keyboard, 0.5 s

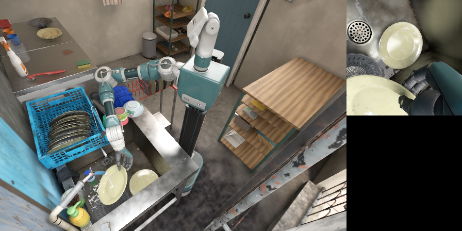R -204 942 422, -19 65 -74, 58 68 45, 0, tips 17 56 120, 21 70 125, 4 68 125, -13 65 121, -27 67 109. Base. Camera 1251, 7 75 66, 100 -9 0

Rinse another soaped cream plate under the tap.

> d3 r5 s4 e6 l5
